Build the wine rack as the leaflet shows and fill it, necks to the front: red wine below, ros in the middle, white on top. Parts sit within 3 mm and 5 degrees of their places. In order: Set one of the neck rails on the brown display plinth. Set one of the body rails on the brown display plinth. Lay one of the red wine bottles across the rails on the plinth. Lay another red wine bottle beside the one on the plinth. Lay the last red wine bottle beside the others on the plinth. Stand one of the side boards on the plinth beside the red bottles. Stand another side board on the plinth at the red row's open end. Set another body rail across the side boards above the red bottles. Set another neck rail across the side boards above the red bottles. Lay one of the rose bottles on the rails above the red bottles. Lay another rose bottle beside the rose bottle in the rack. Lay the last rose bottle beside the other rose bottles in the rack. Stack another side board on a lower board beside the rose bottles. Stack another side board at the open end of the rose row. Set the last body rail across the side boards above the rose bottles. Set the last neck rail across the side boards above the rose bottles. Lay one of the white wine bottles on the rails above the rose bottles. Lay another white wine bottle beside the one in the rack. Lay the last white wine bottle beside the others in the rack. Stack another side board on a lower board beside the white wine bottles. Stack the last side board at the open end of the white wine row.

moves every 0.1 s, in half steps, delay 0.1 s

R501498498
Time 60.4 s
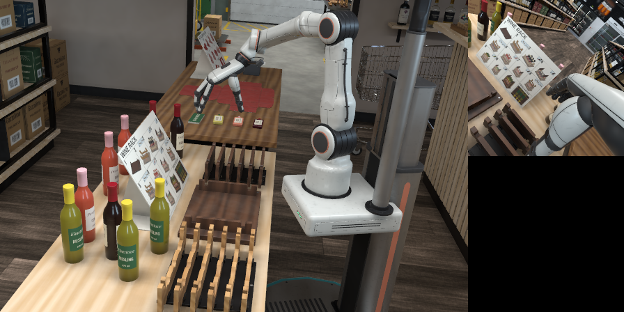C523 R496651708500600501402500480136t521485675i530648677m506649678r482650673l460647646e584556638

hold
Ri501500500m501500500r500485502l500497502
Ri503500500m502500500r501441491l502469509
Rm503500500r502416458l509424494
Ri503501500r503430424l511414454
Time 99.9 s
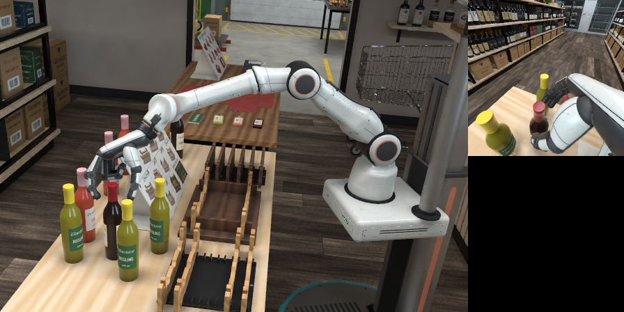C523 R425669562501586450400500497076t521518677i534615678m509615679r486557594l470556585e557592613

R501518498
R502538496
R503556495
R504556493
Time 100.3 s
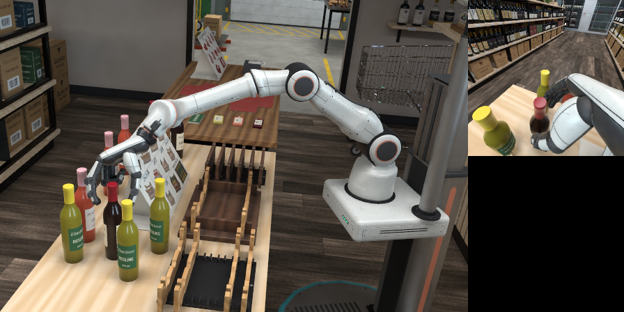C523 R425675561501586450400500497076t521518677i534615678m509615679r486557594l470556585e556593613

R504554493
R503544495
R502540496
R502538496t500505500i500497500m500496500
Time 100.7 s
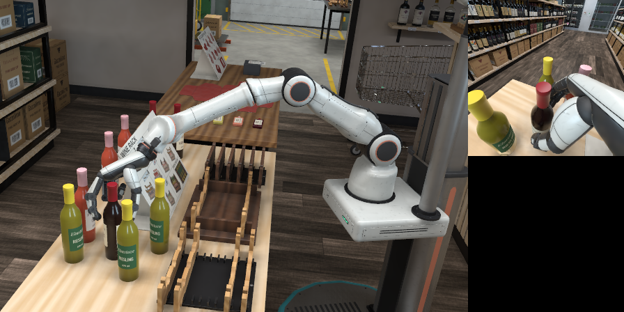C523 R425687560502586450400500497076t521518677i534615678m509615679r486557594l470556585e554597612

R502534496t500506499i499498499m500498499
R504528497t501514498i499495499m500494498r500501497l501500498
R504514497t500505500i500496500m500495500r499500500l501500500
R503504499t500503500i500496500r500500501
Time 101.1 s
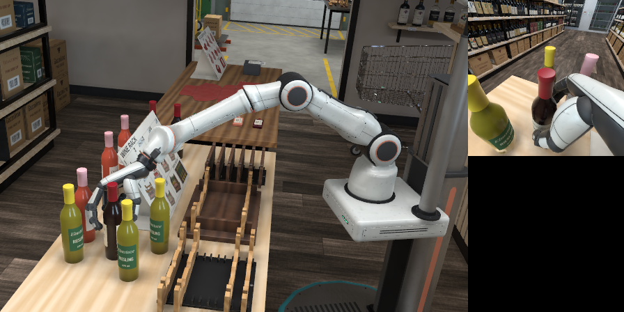C523 R425694559501586450400500497062t522527676i533611677m508610677r486557592l470556584e552600611

Rt499496501i500496501m500496501
Ri500495500m500495500
Rm500494500
Ri500495500m500495500
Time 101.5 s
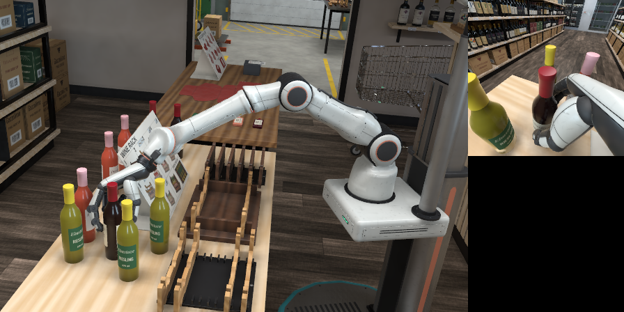C523 R425694559501586450400500497059t521525677i533605678m508605678r486557594l470556585e552601611

Ri500495500m501500500
Ri500495500
Rt501508499i500497499m500495498r500500499
Rt502523496i499490498m499487496r500500496l500500497
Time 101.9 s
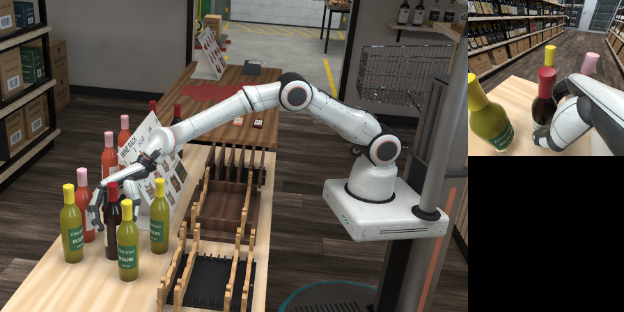C523 R425694559501586450400500497057t521525677i534602678m509604678r486557594l470556585e552601611

Rt503537491i498483496m499481494l500500496
R502494501t503540488i498480495m499479493r500500496l501500496
R502478501t503540488i498479495m499477493r500500496l501501496
R502456501r500500496
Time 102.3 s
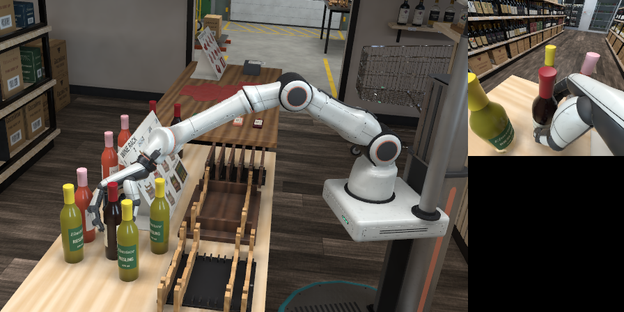C523 R425694559502587450400500497050t521530676i534600678m508602678r486557590l470556580e552601611

R501428498497504501500t504540488r500501496l501501497
R504408497493508501500m500478492r500501496l500501497
R506392492485516499500
R511380488477524497500t505541488r499501496l500501497
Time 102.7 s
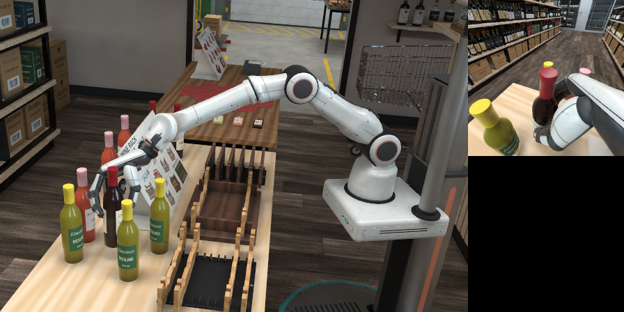C523 R425679557499584446400500502049t521530676i534599678m508601678r486558584l470558576e555595611

R517380493468530492500
R522392505464534488500r499501497l500501497
R526414525461534484500
R527428539461532480500r500502498l500501499
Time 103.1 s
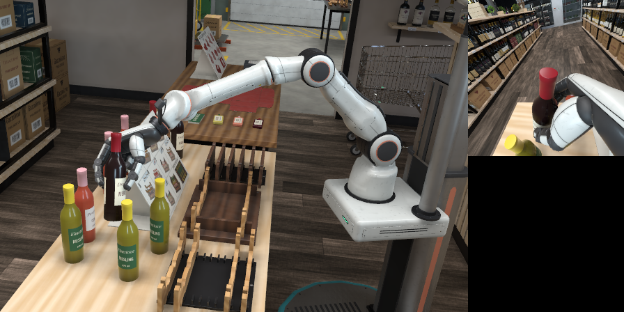C523 R428655556488569428404510525049t521530676i534599678m509601678r486558581l469559573e566582613

R530444556460530477500
R531456561461526475500
R532470569463526472500
R532478573463526472500
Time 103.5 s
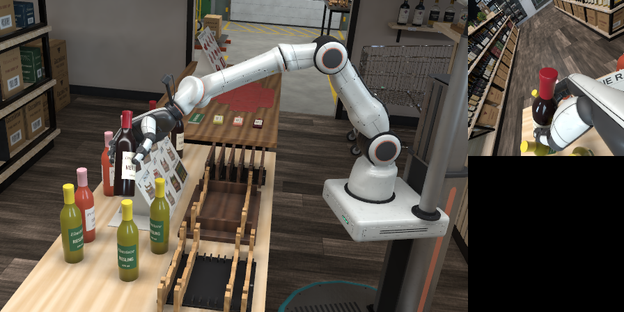C523 R434643566479547414416536540049t521530676i534599678m509601678r486560580l469559572e575573618

R533488571463524472500
R532494569461524471500
R529500565461524471500
R528506559463524472500
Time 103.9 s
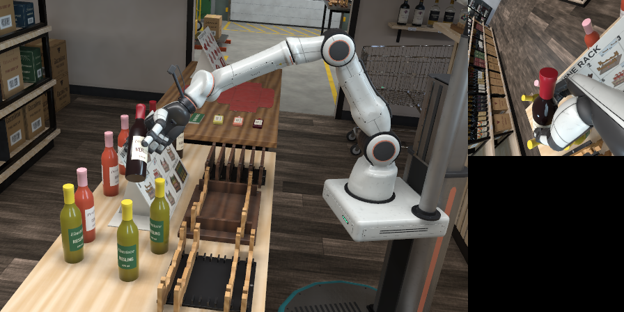C523 R440640581468526409436565541049t521530676i534599678m509601678r486560580l469559572e582568624

R528514555463526472500
R525522551463526472500
R521526547463526472500
R520532544463528472500
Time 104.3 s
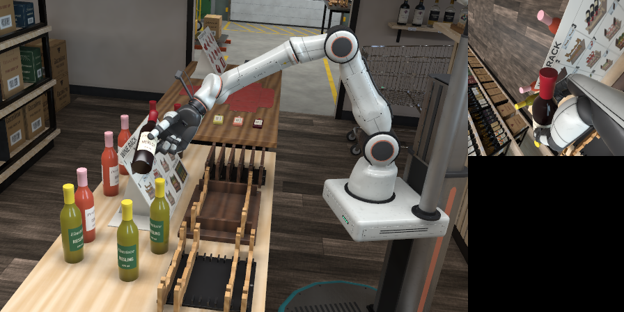C523 R445643593453508412460586530049t521530676i534599678m509601678r486560580l469559572e585566628

R520536540465528473500
R521540538465528473500
R524542537465530473500
R528544537466530471500
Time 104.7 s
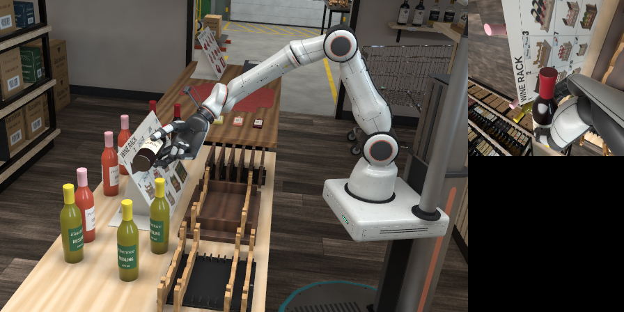C523 R448651603434497425484598510049t521530676i534600678m509601678r486560580l469559572e586566630

R531542536467528472500i497479494r499501499
R532540537467530472500
R537538537467532472500
R541534537466532474500
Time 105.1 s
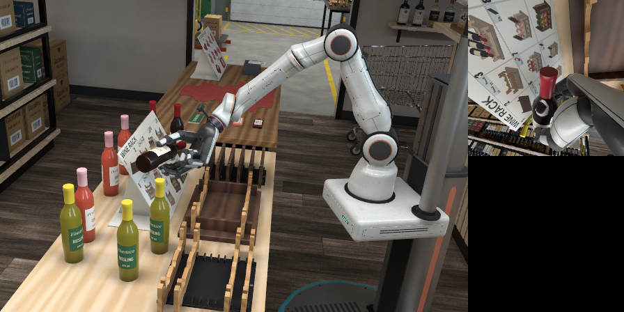C523 R454661612417496444506599485049t522530676i534600678m509601678r485561579l469559572e587565632

R548532538466532474500
R550528537466532474500
R552524538467532476500
R555522538467532476500
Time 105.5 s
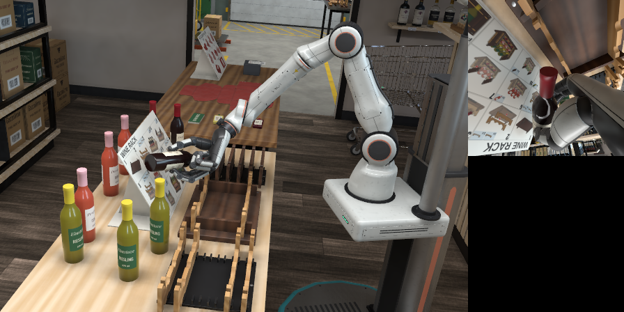C523 R463669622406503467518588457049t523530676i534600678m509601678r485561579l469560572e591564633

R559518538467534476500
R560514536467534476500
R563514535467534476500
R564514533469536477500
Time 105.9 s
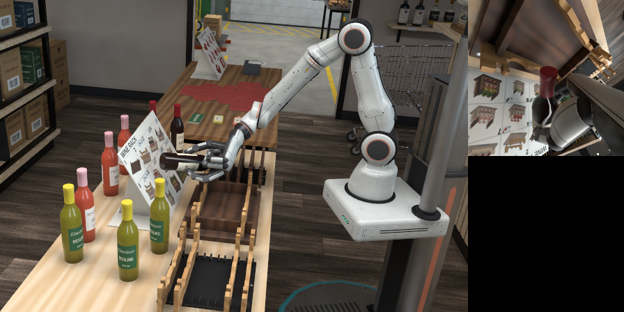C523 R476675632402516491518570431049t523530677i534600678m509601678r485561579l469560572e598561634

R566514530468536479500
R567516528468536479500
R567522523468536479500t501540488
R566528521469536482500
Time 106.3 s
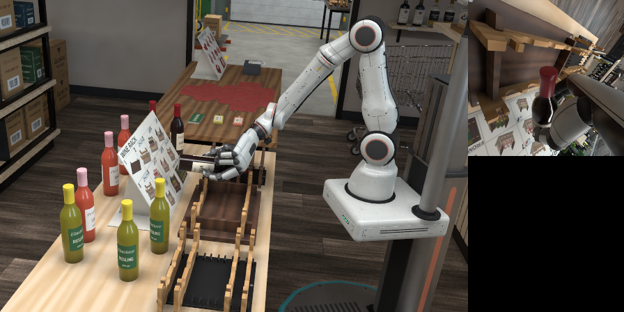C523 R491680640407534512506548413049t524530677i534600678m509601678r485561579l469560572e606558633

R557538516474530484500
R544548511480524487500
R522544505488512494500t500541487
R511536501496504498500
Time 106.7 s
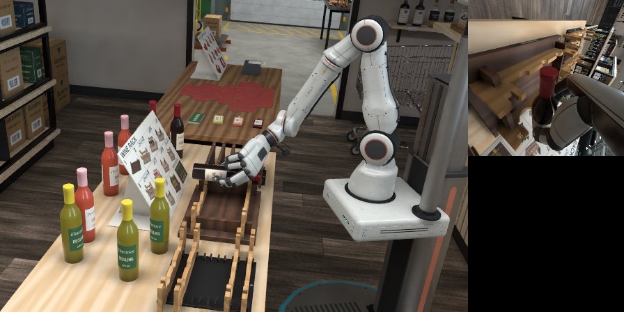C523 R502690643415547524491531405049t524530677i534600678m509601678r485561579l469560572e608558634

R504518500
hold
R503496499t499540488
hold
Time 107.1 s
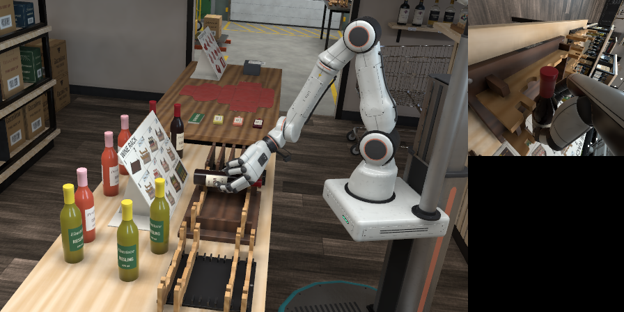C523 R503694644415547524490531405049t523530676i534600678m509601678r485561579l469560572e603559636

R500498500
R498508499
R499520497501498503500
R501522498
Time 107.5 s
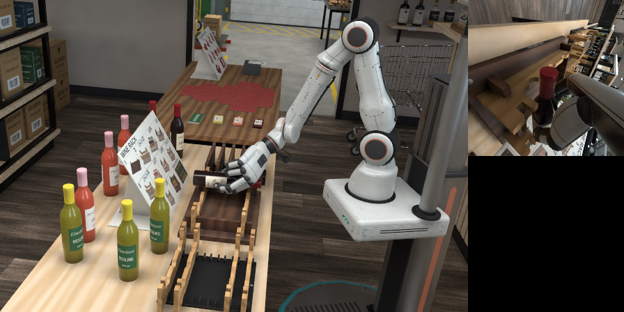C523 R502696643415547524491531405049t523530676i534600678m509601678r485561579l469560572e602560637

R502518501
R502516501
R503514499
R503508499
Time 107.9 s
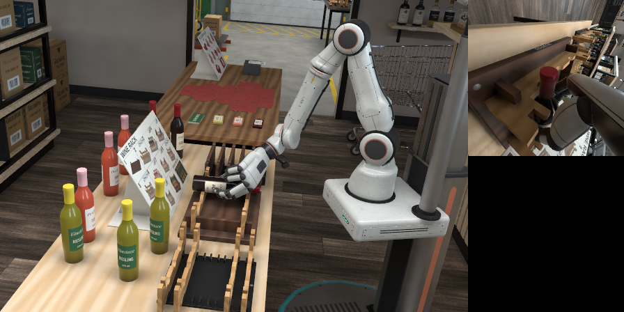C523 R502701643415547523491531405049t523530676i534600678m509601678r485561579l469560572e596562640

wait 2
Rt499540488
R504500500t498531492i497484496m500483494
Rt499511498i499495499m500494498
R503498499t500499500i500501500m500501500
